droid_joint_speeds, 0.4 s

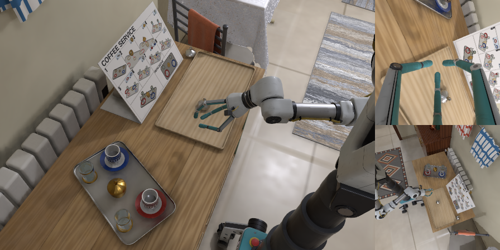R joints -26 23 -13 124 1 -49 78, 445 -239 105, 69 12 -71, 50 -80 34, 28, tips 0 -20 199, 18 10 199, -17 10 199. Torso joints 513. Base. Camera 263 473 1049, 18 -57 -80, -93 -37 5

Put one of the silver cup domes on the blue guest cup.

[-0.09, -0.04, 0.33, -0.14, -0.02, 0.10, 0.19, 0.84, 0.000, 0.000, 0.000, 0.000, 0.000, 0.000, 0.000, 0.000, 0.000, 0.001, 0.000, 0.000, 0.000]
